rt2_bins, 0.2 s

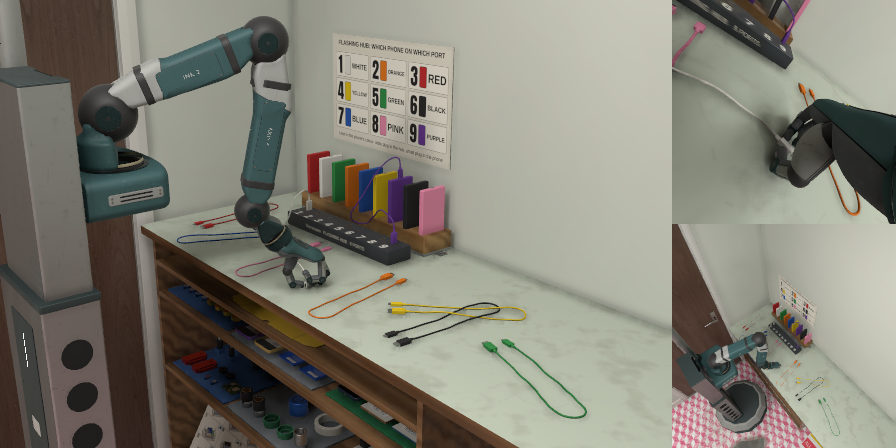R 434 -134 -5, 5 3 -100, 90 -43 3, 4, tips 17 34 106, 18 61 108, 6 43 74. Base. Camera -550 -1573 732, 56 76 -32, 80 -60 -1

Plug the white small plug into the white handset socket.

0 128 127 127 128 128 128 245 128 128 128 128 128 128 128 128 128 128 128 128
